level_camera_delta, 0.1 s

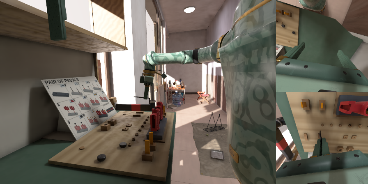R 37 142 830, -18 98 4, -2 4 -100, 4. L -126 -63 164, 0 100 0, -24 0 -97, 110. Base. Camera 1078, -1 13 99, 100 5 0

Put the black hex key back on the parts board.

R488514524513454504496 L500500500 B500500500
